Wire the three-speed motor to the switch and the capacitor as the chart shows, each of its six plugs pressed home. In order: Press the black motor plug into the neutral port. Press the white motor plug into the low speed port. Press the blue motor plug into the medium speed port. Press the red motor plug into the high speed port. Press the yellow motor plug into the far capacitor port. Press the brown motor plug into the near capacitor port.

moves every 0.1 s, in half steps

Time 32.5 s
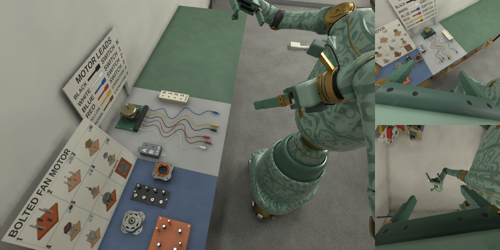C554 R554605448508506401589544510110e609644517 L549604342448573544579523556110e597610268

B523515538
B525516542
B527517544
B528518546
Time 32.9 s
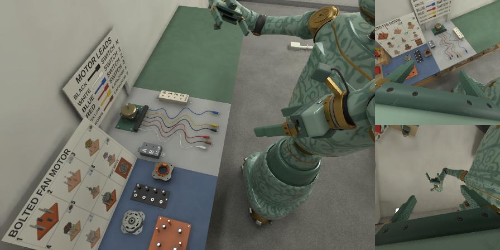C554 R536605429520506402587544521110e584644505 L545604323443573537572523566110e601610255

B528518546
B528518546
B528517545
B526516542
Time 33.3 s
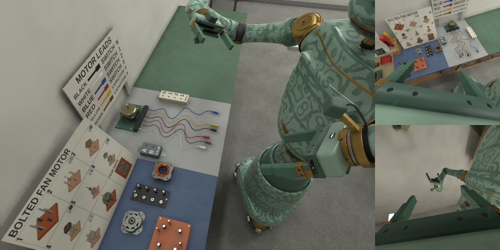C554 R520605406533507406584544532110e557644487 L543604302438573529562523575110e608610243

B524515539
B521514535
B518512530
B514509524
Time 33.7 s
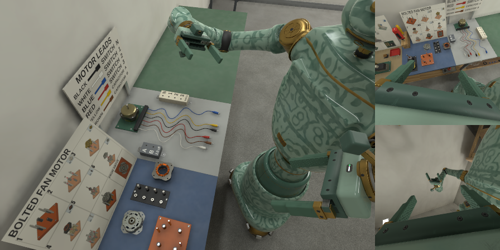C554 R511605388542507410580544541110e539644471 L544604286436573523555523580110e615610233

B511506517
B507504511
hold
hold
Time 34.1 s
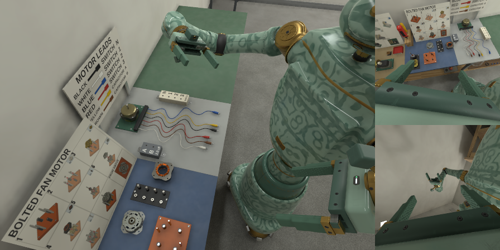C554 R509605383545507411579544543110e533644466 L545604282435573521553523582110e617610231

hold
hold
hold
hold
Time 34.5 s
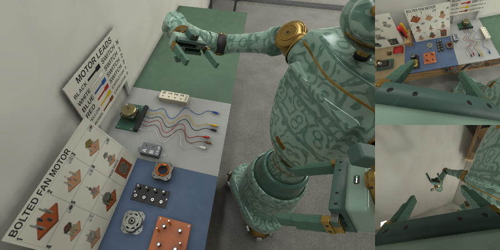C554 R509605383544507411579544543110e533644466 L545604283435573521553523582110e617610231

hold
hold
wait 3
R503494498498500494500
R506484495498500484500e502496506
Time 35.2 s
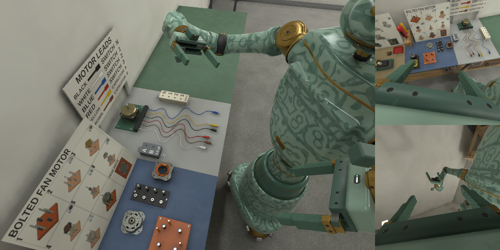C554 R509604383545504411581542542110e533644466 L545604283435573521553523582110e617610231

R507476492497502475500e504490512
R507466490495502464500e506488515
R506458488494502452500e506488515
R500452487495502439500e506488518
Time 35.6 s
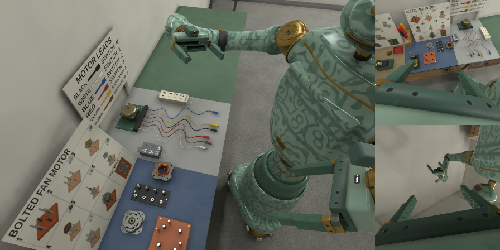C554 R510597380543489410590517541110e534642468 L545604283435573521553523582110e618610231

R492450489495500426500e508486521
R480448490496500414500e512484523
R468452491496500404500e513482525
R454464492497500392500e515482526
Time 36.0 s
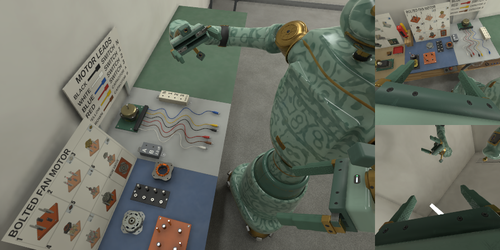C554 R505587378527463411582460542110e536638473 L545604283435573521553523582110e617610231

R438480494497498385500e517482527
R425500496498498380500e517480527
R422522498499500378500e519482526
R421544501499502381500e518484524
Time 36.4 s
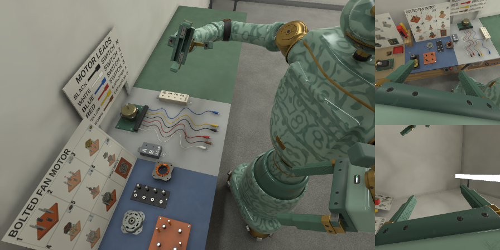C554 R490588377491454412522413543110e539634478 L545604283435573521553523582110e617610231

R427562502498502387500e517482522
R436578505499504394500
R449582508501506404500
R463580510501506417500
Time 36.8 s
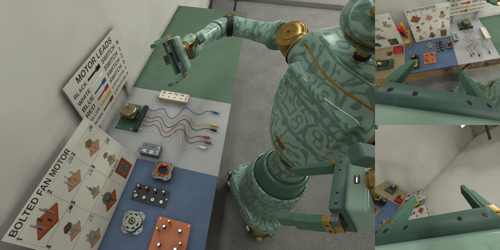C554 R478602378463469413463418544110e542631483 L545604283435573521553523582110e617610231

R476568511500506433500
R484554509501506452500
R492536506500504470500
R497516502500502487500
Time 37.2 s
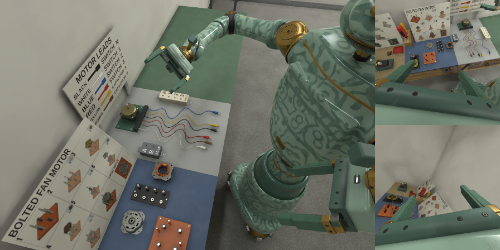C554 R474614379451486414436439547110e544629484 L545604283435573521553523582110e617610231

R500504500502502496500
hold
R502498499500500500500
hold
R498502501499500498500
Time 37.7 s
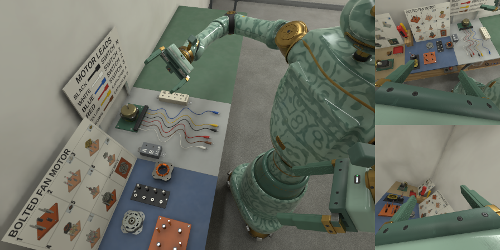C554 R474614379450487414436439547110e544629484 L545604283435573521553523582110e617610231

R492510503498502491500
R482524506499506478500
R472542509498510464500
R464562509497514450500
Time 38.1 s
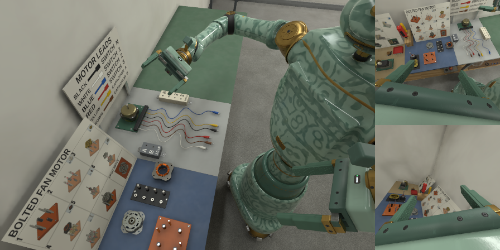C554 R470620380445493416429450550110e544630484 L545604283435573521553523582110e617610231

R460582513497518435500
R463602517494522422500
R475620521494526412500
R491636522496528404500e490524483
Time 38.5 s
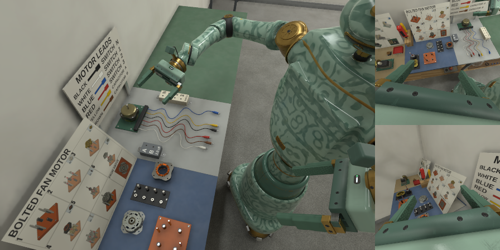C554 R463641383438523425422495563110e542632482 L545604283435573521553523582110e617610231

R509646523498530397500e488524481
R537648523502532392500e487522480
R562642524508534390500e486520478
R584628522511534390500e485520476
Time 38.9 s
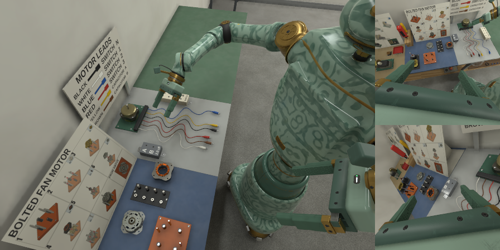C554 R469672388458566437456546577110e540637478 L545604283435573521553523582110e617610231

R601612522516532394500e487520475
R612590524521526397500e487520475
R617566523524522405500e487520475
R612546524526516414500e488520474
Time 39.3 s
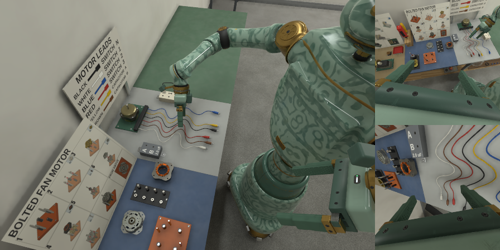C554 R491692393506587451512548587110e537641473 L545604283435573521553523582110e617610231

R603528525528512424500e489518476
R591514525528506434500e491516477
R576506526525502444500e489514478
R559500523522500456500e492512483
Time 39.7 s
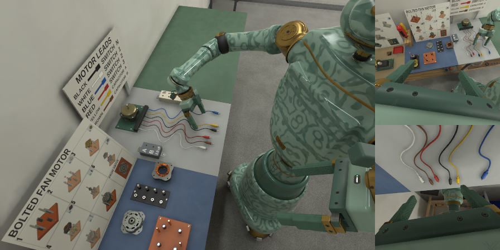C554 R511696398546582466534519592110e536645469 L545604283435573521553523582110e617610231

R546496518519498466500e494512485
R535496514514498475500e495508486
R523496511510498483500e497506490
R512498506506498491500
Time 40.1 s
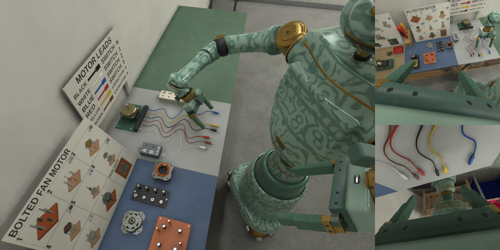C554 R519696401562574475536502593110e535647466 L545604283435573521553523582110e617610231

R504498502502498496500
hold
hold
hold
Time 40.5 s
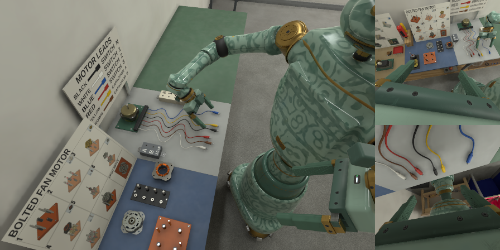C554 R519695401564574476535500594110e535647466 L545604283435573521553523582110e617610231

R507516500500500500460
R513532498500498500460
R518546494500498500460
R522554493500498500460
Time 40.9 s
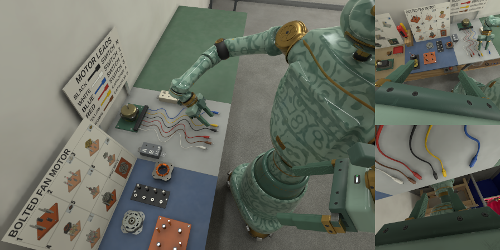C554 R522703400564573477534500594035e536650465 L545604283435573521553523582110e617610231

R527558493500496500472
R527556493
R524548492500498500500
R518538494
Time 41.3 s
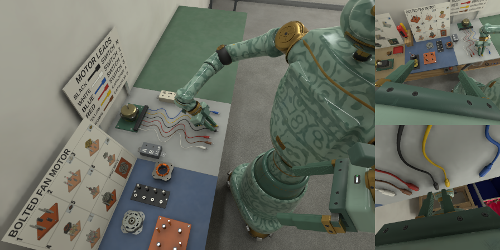C554 R527714399565573478532500595021e539656463 L545604283435573521553523582110e617610231

R510520497
hold
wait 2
R500500500
hold
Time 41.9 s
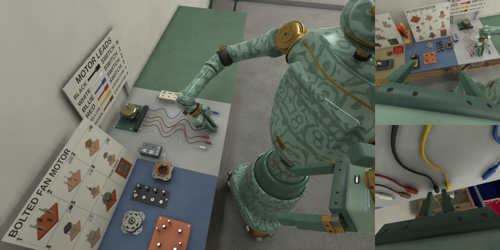C554 R528716398565573478532500595021e540657462 L545604283435573521553523582110e617610231

R500504500
R500508500498498501500
R500512500
R501512502500500500500e506512495
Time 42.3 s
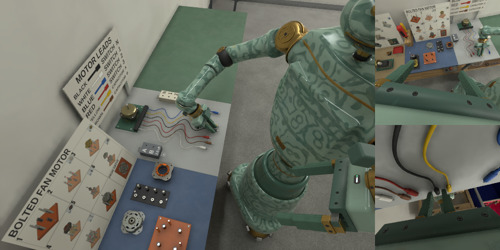C554 R527718398564573478531500595021e540658462 L545604283435573521553523582110e617610231

R501510502
R501510502
R500500500
hold
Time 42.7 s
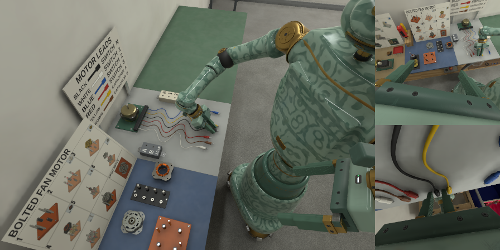C554 R527718398565573478531500595021e540659461 L545604283435573521553523582110e617610231

hold
hold
hold
hold
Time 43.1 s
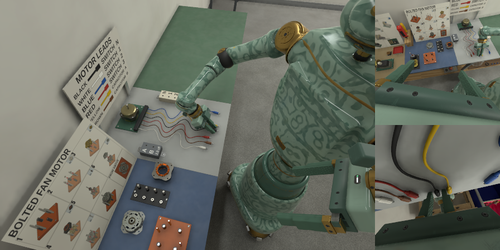C554 R527718398565573478531500595021e540659461 L545604283435573521553523582110e617610231

R501500502500500500479
hold
hold
hold
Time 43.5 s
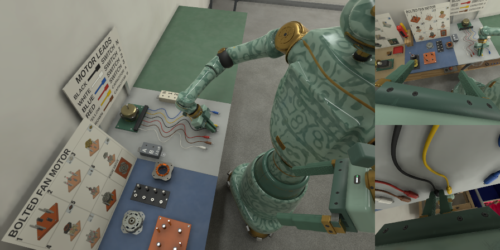C554 R527718398565573478531500595010e540659461 L545604283435573521553523582110e617610231

R500492500502500506500
R497476502505498521500
R489462508509498533500
R479452515510498537500
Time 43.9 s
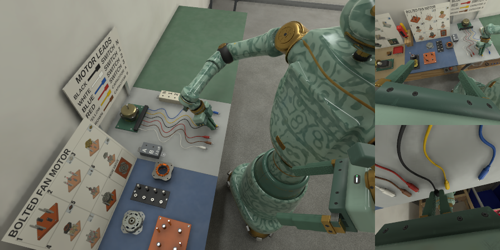C554 R526713400551584483531501595010e541656465 L545604283435573521553523582110e617610231

R468450524510498537500
R456454535510498537500
R445456543510498537500
R437460549510498537500
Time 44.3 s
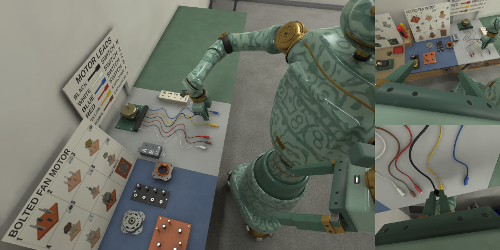C554 R516703408526596490529502596010e541648473 L545604283435573521553523582110e617610231

R432466553510498537500
R427472556510498537500
R424474559510498537500
R421480561511498539500e518484524
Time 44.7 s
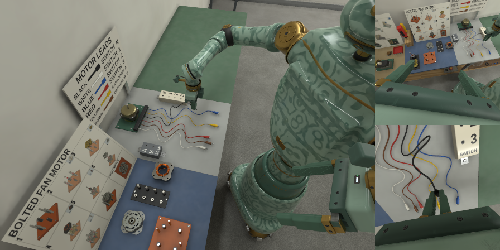C554 R500697420499600498527502596010e543641479 L545604283435573521553523582110e617610231

R419484562511498539500e521492522
R420486564511498539500
R422490563511498539500
R424494562510498540500
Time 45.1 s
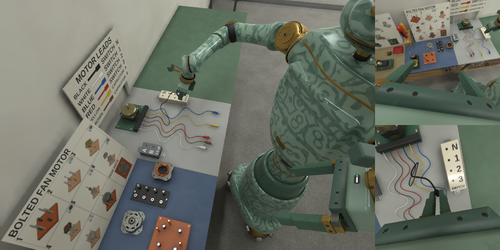C554 R483695433472596506525502597010e547639483 L545604283435573521553523582110e617610231

R426498558510496540500
R432502556511498539500
R437506549511498539500
R443510545510498540500
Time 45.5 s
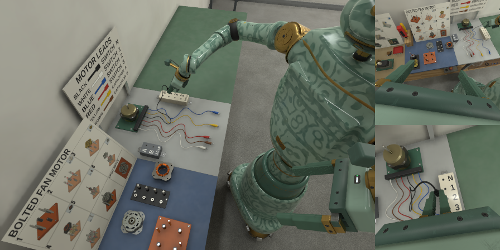C554 R469695444447584512523501597010e551638486 L545604283435573521553523582110e617610231

R453514540509498538500
R462516536509498538500
R473516525509498533500
R488510511506498518500
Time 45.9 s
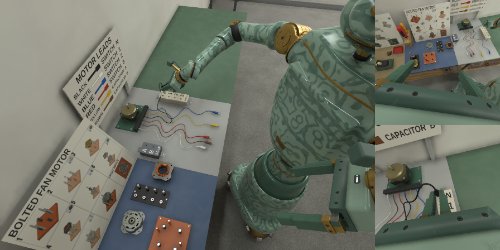C554 R461698451428567516522500598010e554641487 L545604283435573521553523582110e617610231

hold
hold
R502502499500500500500
hold
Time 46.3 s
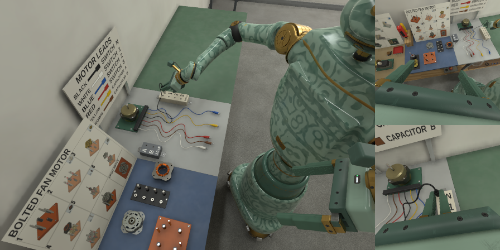C554 R461698451427566516522500598010e555641487 L545604283435573521553523582110e617610231

R500504500
R495512504
R494520505
R497526502
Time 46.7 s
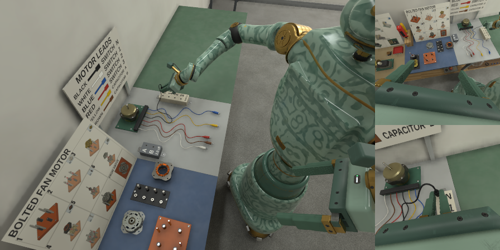C554 R460701451427567516522500598010e554643486 L545604283435573521553523582110e617610231

R501526502
R502526499
R500524500
R500524500
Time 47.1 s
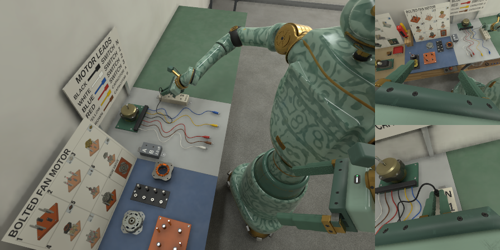C554 R460707451427566516522500598010e554646484 L545604283435573521553523582110e617610231

R500524500
R502530499
R502532499
R502530499
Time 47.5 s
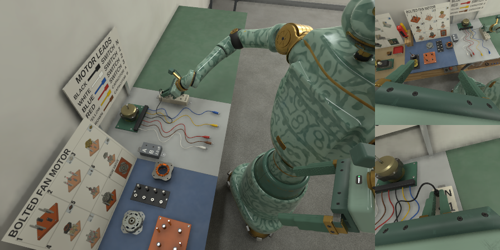C554 R460709452426565517522500597010e555649483 L545604283435573521553523582110e617610231

hold
hold
R502510499
R502500499
R503498498
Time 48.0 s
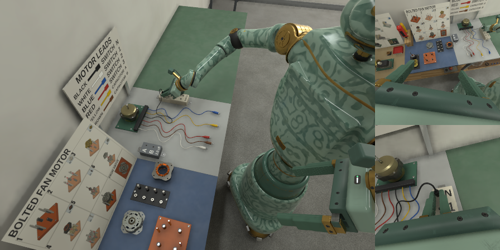C554 R460709452427566517522500598010e555648483 L545604283435573521553523582110e617610231

hold
hold
hold
R503498498500500500511
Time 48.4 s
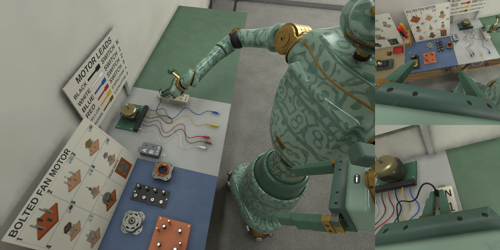C554 R460709452427566517522500598010e555648483 L545604283435573521553523582110e617610231

R502500499
R502502499
R502500499498500497500
R514490495495500484500
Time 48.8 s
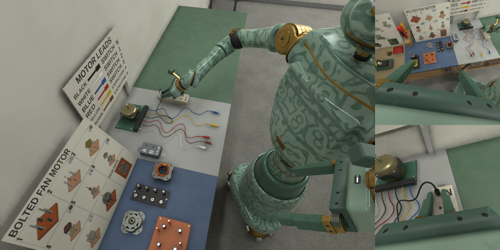C554 R460710451427567516522500598021e555648483 L545604283435573521553523582110e617610231

R526478488493500470500
R538470477493500463500
R544468465490500460500
R547470450490500460500
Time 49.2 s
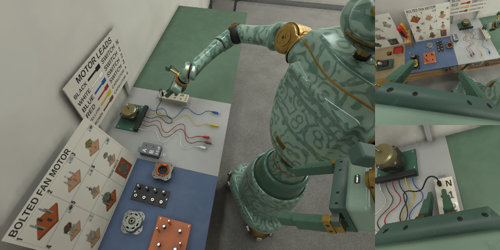C554 R467704447445583512522501598021e552642485 L545604283435573521553523582110e617610231

R549474439490502460500
R549478429492502459500
R548482420492500459500
R547486413490500460500e453512453
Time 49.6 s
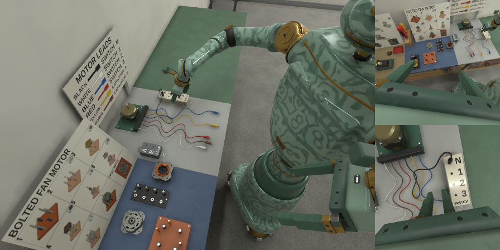C554 R477700432471595506523501597021e546644479 L545604283435573521553523582110e617610231

R548490407490500460500
R547494405491500462500
R546498404491500462500
R544502402492502459500
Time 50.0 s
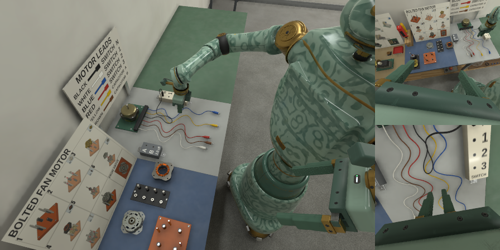C554 R487699412498600499523501597021e536646468 L545604283435573521553523582110e617610231

R541506405492502459500
R541510407490500460500
R538512414490500463500
R536516418490500463500
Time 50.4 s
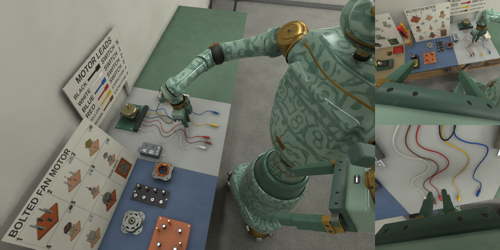C554 R495700395524597494524500597021e527648452 L545604283435573521553523582110e617610231

R534520425491500462500
R532526436491502462500
R531530447490502463500
R527532463490502463500
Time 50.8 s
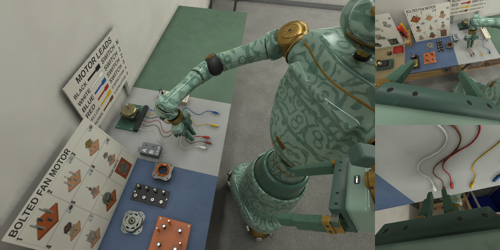C554 R502706379553584487524500597021e524652437 L545604283435573521553523582110e617610231

R521530477491500464500
R512518489495500479500
R505506496
hold
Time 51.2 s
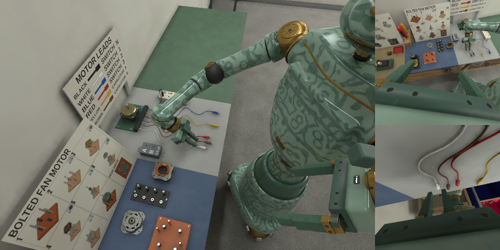C554 R505710375566573483524500597021e524653428 L545604283435573521553523582110e617610231

R501500502500500500500
hold
hold
R518516497
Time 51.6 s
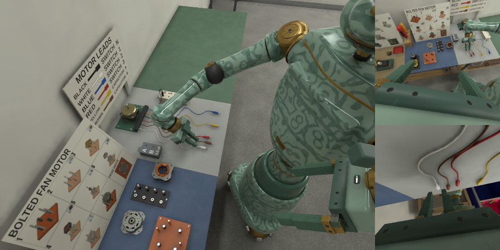C554 R505710375567573483524500597021e524653428 L545604283435573521553523582110e617610231

R535534494500502500500e522532509
R535536494
R525526494
R516518495
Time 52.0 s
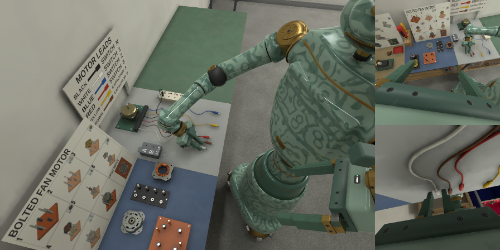C554 R511717374566573483525500597021e528659429 L545604283435573521553523582110e617610231

R510510497
R506504501
hold
R503502500
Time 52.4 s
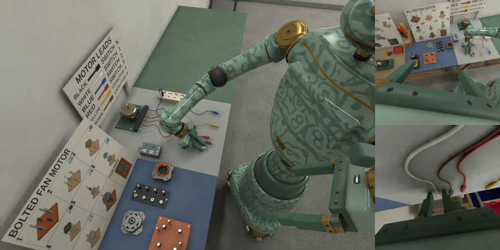C554 R512718374566573483525500597021e529660430 L545604283435573521553523582110e617610231

hold
R503502500500500500479
hold
hold
hold
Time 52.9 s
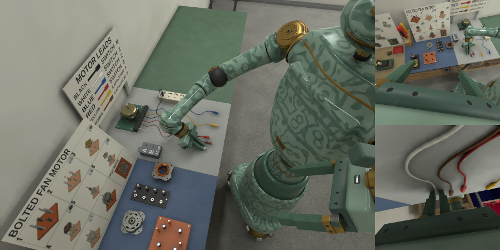C554 R512718373566573482525501597010e529660430 L545604283435573521553523582110e617610231

R501498502501500502500
R499484506505498516500
R496466511507498530500
R488452521507500537500
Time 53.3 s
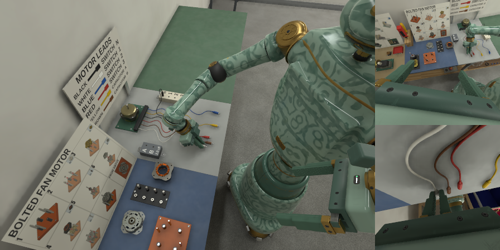C554 R512714375555582486524500597010e529658436 L545604283435573521553523582110e617610231

R482450533507500537500
R473450547510500537500
R464454559510498537500
R458460568509498536500e508474561
